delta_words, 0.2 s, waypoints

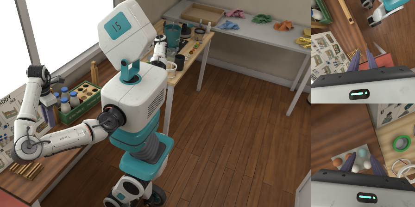R -104 1097 1773, 0 100 0, 85 0 53, 56. L -413 861 872, 0 100 0, 74 0 -67, 26. Base. Camera 1184, 4 64 77, 100 -6 0

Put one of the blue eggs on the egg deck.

R left 1 down 18 near 1 tipaway 0 L right 0 B500500500
